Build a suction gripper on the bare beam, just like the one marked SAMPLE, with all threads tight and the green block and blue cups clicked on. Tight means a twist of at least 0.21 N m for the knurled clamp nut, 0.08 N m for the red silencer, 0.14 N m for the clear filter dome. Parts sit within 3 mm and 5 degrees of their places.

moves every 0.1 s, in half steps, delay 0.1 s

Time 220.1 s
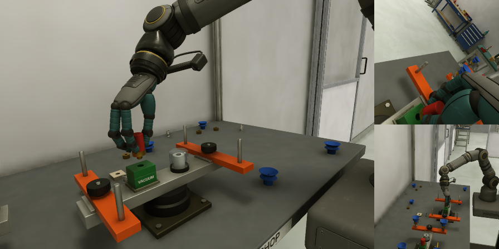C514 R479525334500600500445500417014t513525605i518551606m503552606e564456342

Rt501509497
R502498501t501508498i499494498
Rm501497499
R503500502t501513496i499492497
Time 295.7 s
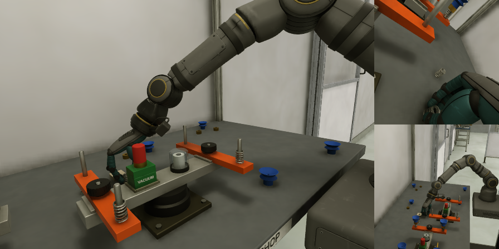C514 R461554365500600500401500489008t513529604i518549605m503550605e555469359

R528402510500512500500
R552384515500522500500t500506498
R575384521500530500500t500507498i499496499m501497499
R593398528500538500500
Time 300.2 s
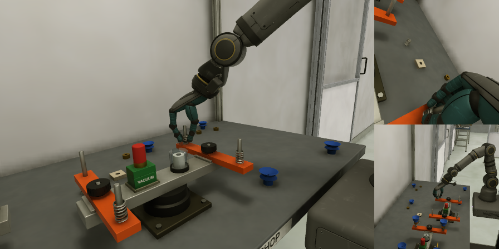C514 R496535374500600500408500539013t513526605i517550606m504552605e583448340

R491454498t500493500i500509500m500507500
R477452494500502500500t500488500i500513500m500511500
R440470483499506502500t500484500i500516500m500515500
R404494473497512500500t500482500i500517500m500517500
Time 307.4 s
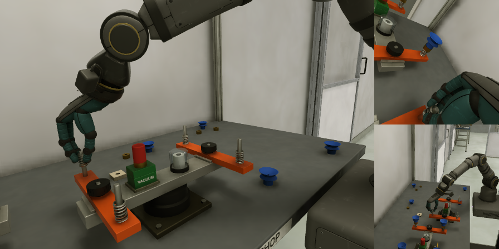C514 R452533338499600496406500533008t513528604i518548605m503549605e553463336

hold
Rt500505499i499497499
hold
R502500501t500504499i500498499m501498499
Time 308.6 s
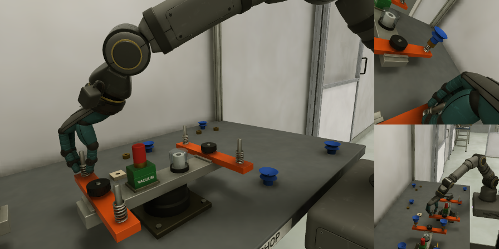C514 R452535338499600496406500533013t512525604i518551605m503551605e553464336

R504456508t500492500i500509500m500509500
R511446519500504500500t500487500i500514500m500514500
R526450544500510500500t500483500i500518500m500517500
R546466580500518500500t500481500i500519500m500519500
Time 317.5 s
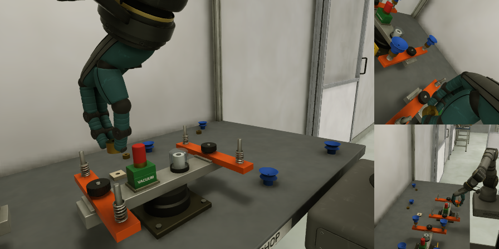C514 R477518308500600500424500565014t513524604i518551605m503552605e569453324

R500528497
Rt500507499
hold
Rt500506499i499497499m500497499
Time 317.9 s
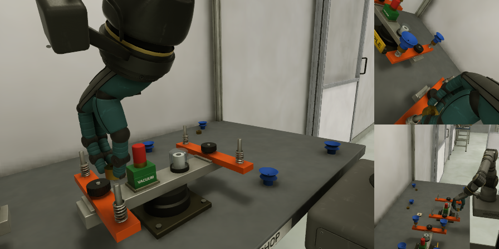C514 R477522307500600500424500564014t513524605i518550605m503552605e568454323

R500500503t500505498i500498499
Rt500504499i500499500
R500502500t500503499m500498499
R501508496t500505499
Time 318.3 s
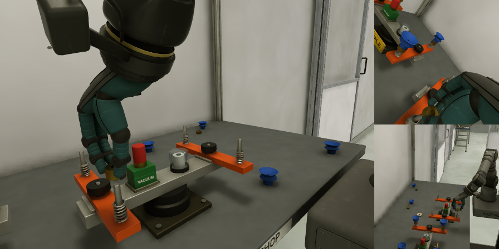C514 R477522307500600500424500564015t513524605i518551605m503552605e568454323

R499512494i500497499m500497499
R500514497
R498512506i500498499
R499512514
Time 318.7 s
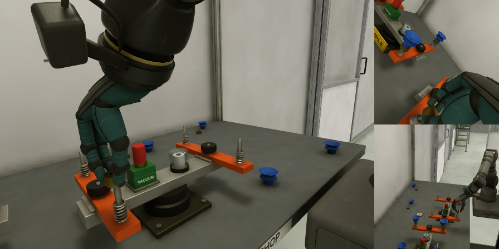C514 R477524306500600500424500564015t513524605i518551605m503552605e567454323

R499512514
R499512507
R502510501t501506499m501497499
Ri499497499
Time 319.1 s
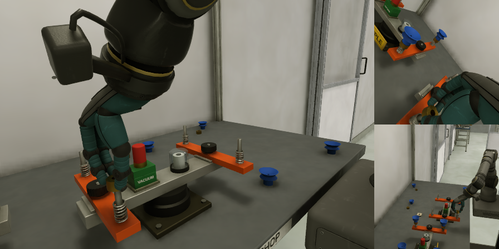C514 R477526307500600500424500564015t513524605i518551605m503552605e567454323

hold
hold
Rt500505499i500498500
Rm500498499
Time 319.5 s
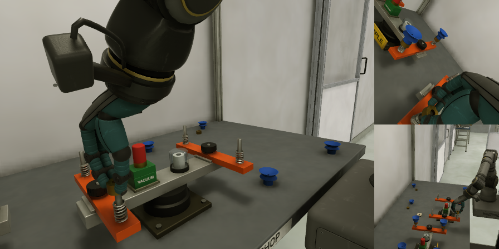C514 R477527307500600500424500564015t513524605i517551605m504552605e567454323

hold
Rt500504499i500499499
Rt500503499
R500498503
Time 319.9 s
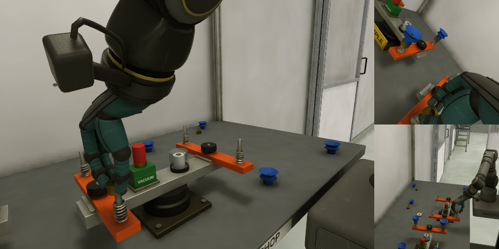C514 R477527307500600500424500564015t513524605i518551605m504552605e567454323

Rt499504499i500498500
Rt500508498i500496499m500497499
Rt500512497i500494498m500496498
Rt501511497
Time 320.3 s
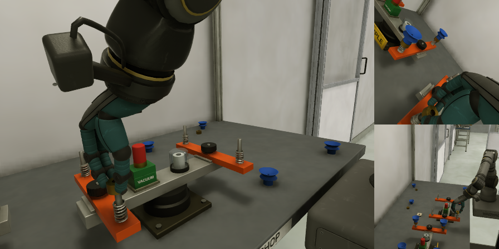C514 R477527307500600500424500564014t513524604i518550605m504552605e567454323

Ri499495499
R500500503t501509498i499496499m500496499
R500508503
R500516503
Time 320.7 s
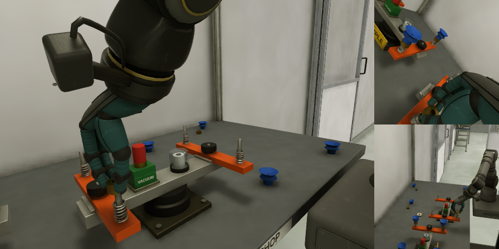C514 R477527307500600500424500564014t513525605i518550605m503552605e567454323

R500522503t500508498i500496499
R500520503t500506498i500497499m500497499
R500514503t500505499i500498499
Rt500504499i500499499m500498499
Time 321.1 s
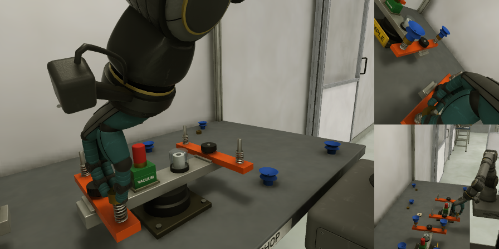C514 R477530307500600500424500565014t513524605i518550605m503552605e566455322

Ri500499500
Rt500506499i500498500m501497499
Rt500509498i500496499
hold
Rt500504499i500498499m500498499
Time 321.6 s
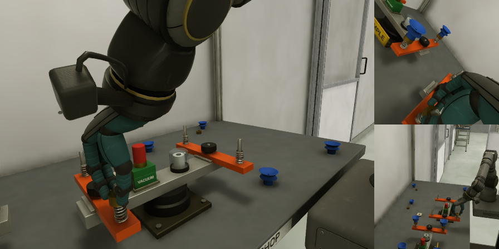C514 R477530307500600500424500564014t513524605i518550605m504552605e566455322

Rt500499500i500501500m499500500
Ri500502500m499501500
Rt500498500i500502500m500502500
R502490504t500498500i500503500m500503500
R502474504t500497500i500503500m500503500
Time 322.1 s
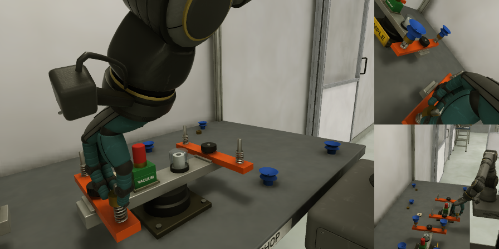C514 R477530307500600500424500564019t513522605i518553605m503554605e566455322

R504450518t500492500i500510500m500509500
R509428543t500488500i500514500m500513500
R517428582500504500500t500484500i500518500m500517500
R526446622t500482500i500518500m500518500
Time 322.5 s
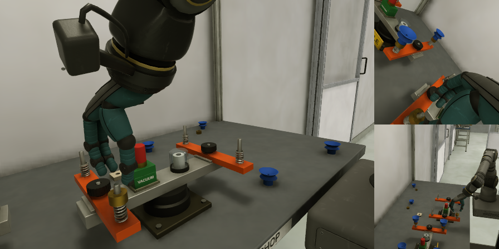C514 R478521313500600500424500565043t513511605i518567605m503567606e570452325

R532474650500508500500t500488500
R533494664
R534506670500508500500
R536512671500508500500
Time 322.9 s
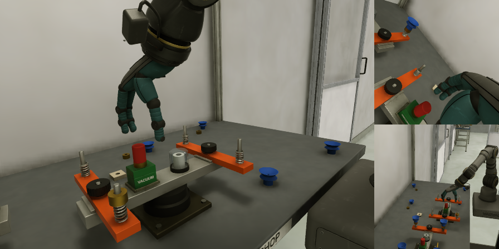C514 R483519337500600500426500567067t513499605i518579605m503579605e579449331

R536514671500508500500
R536514671500508500500
R536512671500508500500
R536514671500508500500
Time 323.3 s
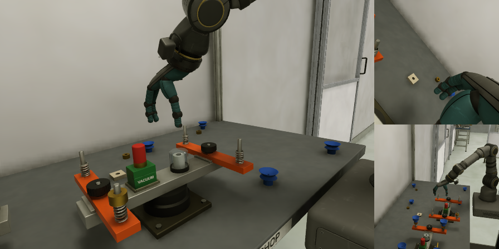C514 R488521365500600500429500570068t513499605i518579605m503579605e582448335

R536514671500508500500
R536514671500508500500
R536512671500508500500
R536514671503508500500
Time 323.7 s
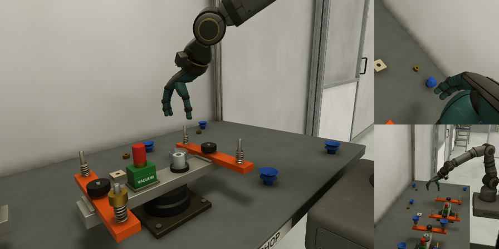C514 R493523392500600499432501574068t513499605i518579605m503579605e578450340

R536514671503508500500
R536514671502506501500
R536514671500506500500
R537514669500506500500
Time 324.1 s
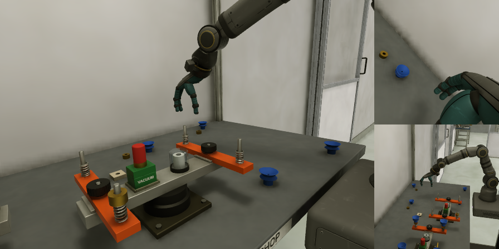C514 R499525420500600499435501576068t513499605i518579605m503579605e573454352

R535516668502508501500
R535520668502508501500
R533534661502508501500
R531556647502506501500
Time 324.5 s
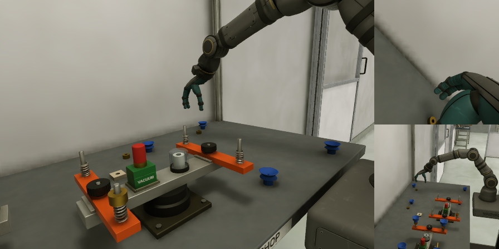C514 R504529447501600500438501579068t513499605i518579605m503579605e569464368

R525576617502506501500
R518588580
R511582547
R504566521
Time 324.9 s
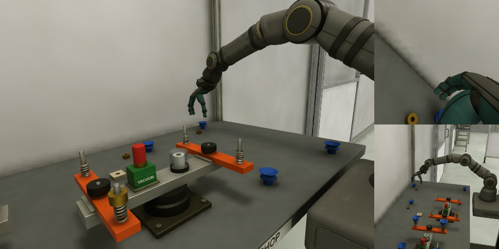C514 R508541463500600499440501580068t513499605i518579605m503579605e567477379

R501542508
hold
hold
hold
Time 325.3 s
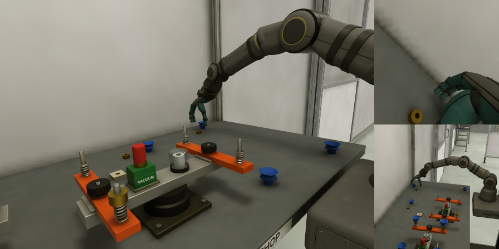C514 R508547464500600500440500580068t513499605i518579605m503579605e567480381

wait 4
R498500499
hold
hold
hold
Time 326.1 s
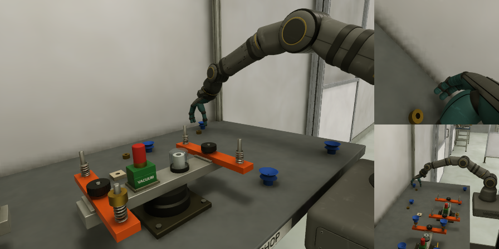C514 R508547464500600500440500580068t513499605i518579605m503579605e567480381

R498518499t500501500i500496500m500497500
R497536498t500507500i500491500m500492500
R497550498t500510500i500487500m500488500
R497546500t500510500i500487500m500488500
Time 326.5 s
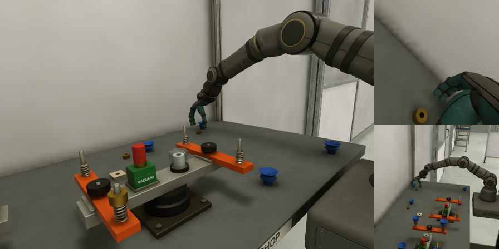C514 R507551463500600500440500580055t513504605i518571605m503572606e566481381

R500534500t500509500i500488500m500488500
R500518500t500509500i500488500m500488500
Rt500509500i500489500m500487500
R500502500t500510500i500495500m500494500
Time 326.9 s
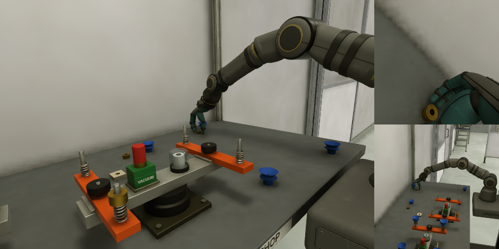C514 R507556463500600500440500580029t513515605i518556605m503557606e565483382

Rt500511500i500496500m500495500
Rt500503499i499497499m500498499
Rt501506498i499494499m500495499
Rt500504499i500499500m500499499
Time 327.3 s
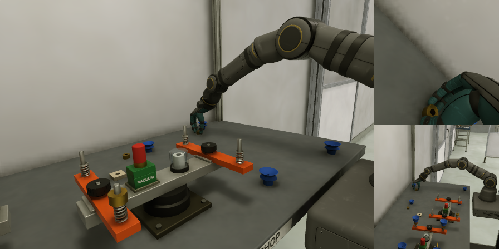C514 R507556463500600500440500580017t513522604i518551605m503553605e565483382

Rt500505499i500499500m500499500
R501496498t500509498i500497499m501498499
R502484494t500510498i500495498m501496499
R502470484500504500500i500494498
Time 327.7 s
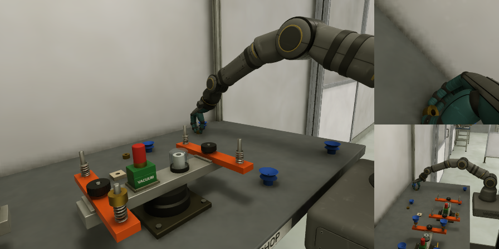C514 R507556463500600500440500580014t513525604i518551605m504553605e566483382

R506454451500508500500m500495498
R509444415500516500500t501509498
R516442380500520500500
R519446360498524499500
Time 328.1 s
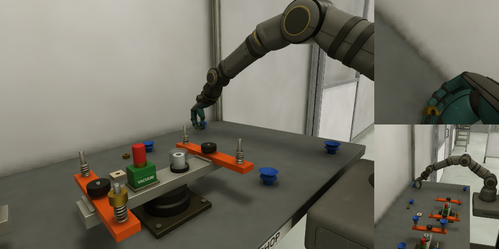C514 R508548452500600501446499584014t513525604i518550605m503552605e565470372

R521452351498526499500
R519456347498528499500i499496499
R519456347498528499500t501508498
R520458345498528499500m500496499
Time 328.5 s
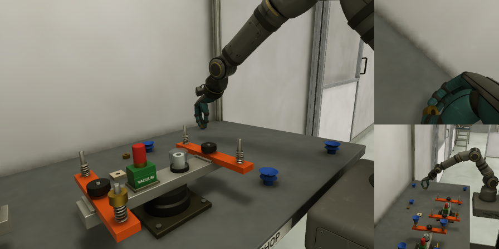C514 R511540428500600501458499591014t513525604i518551605m503552605e567457350

R520458345498528499500t501507498
R520458345498528499500i500496499m500497499
R519458347498528499500t500506499i500497499
R519458347498528499500t500505499
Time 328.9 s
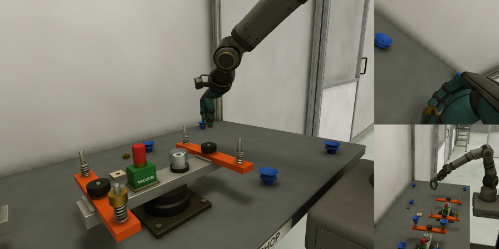C514 R514534403500600500473500596014t513525604i518551605m503552605e577449334

R520460350498528499500
R520458350500528497500i500498499
R520458350501528498500t500505499m500498499
R518456348501528498500
